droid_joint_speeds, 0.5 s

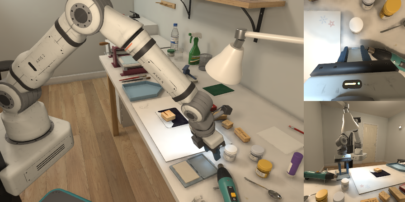R joints 80 44 91 31 31 -66, 237 -637 51, 31 -25 -92, -62 -79 0, 38. Torso joints 417. Camera -380 -691 583, 79 36 -49, 41 -91 0

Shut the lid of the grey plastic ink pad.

[-0.03, 0.15, -0.08, 0.05, -0.07, -0.03, 0.65, 0.000]
